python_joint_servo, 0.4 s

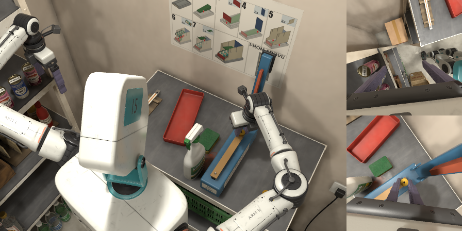R joints 95 16 -95 70 97 -73 -3, 582 -23 109, 14 21 -97, 83 -56 0, 27. L joints 43 132 -40 99 121 -95 -18, 206 589 272, 0 0 -100, 0 -100 0, 128. Torso joints 397. Camera -146 -395 1253, 43 43 -79, 67 -74 -4
right.servo_j([1.661, 0.282, -1.664, 1.224, 1.688, -1.278, -0.048])
right.gripper.move(0.027)
left.servo_j([0.747, 2.299, -0.705, 1.732, 2.106, -1.653, -0.312])
left.gripper.move(0.128)
torso.move(0.397)

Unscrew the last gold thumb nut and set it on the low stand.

right.servo_j([1.614, 0.239, -1.603, 1.065, 1.765, -1.367, -0.638])
right.gripper.move(0.042)
left.servo_j([0.747, 2.300, -0.705, 1.733, 2.106, -1.653, -0.312])
